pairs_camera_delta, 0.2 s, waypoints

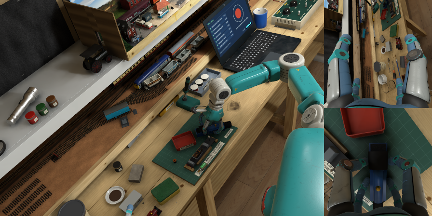R 204 87 1399, -10 75 66, 60 -49 64, 53, tips 0 -33 123, 34 0 123, 0 34 123, -33 0 123. L -91 311 792, 4 -22 97, 98 20 1, 126, tips 0 73 123, 73 0 123, 0 -73 123, -73 0 123. Base. Camera 1090, -20 -70 -68

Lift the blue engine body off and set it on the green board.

R: position x=-4 y=-12 z=-11 rotation rx=+0.0 ry=-0.1 rz=+0.0 grip=+1 thumb thumb_x=+0 thumb_y=+0 thumb_z=+0 index index_x=+1 index_y=+0 index_z=+0 middle middle_x=+0 middle_y=+0 middle_z=+0 ring ring_x=+0 ring_y=+0 ring_z=+0 | L: position x=+0 y=+0 z=+0 rotation rx=+0.0 ry=+0.0 rz=+0.0 | base forward=+0 left=+0 turn_left=+0.0
